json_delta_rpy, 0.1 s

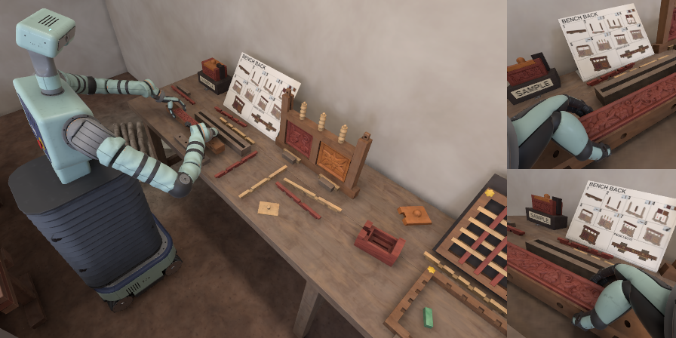R 548 -132 39, 0 50 -87, 100 0 0, 44, tips 13 10 105, 20 67 105, 5 67 105. L 550 134 39, 0 -50 -87, -100 0 0, 44, tips 12 -10 105, 20 -67 105, 5 -67 105. Base. Camera -31 -1125 1001, 46 52 -72, 75 -66 0

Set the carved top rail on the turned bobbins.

{"right": {"position": {"x": 0.2, "y": -0.2, "z": 13.7}, "grip": 0.36}, "left": {"position": {"x": 0.0, "y": 0.4, "z": 13.5}, "grip": 0.36}}
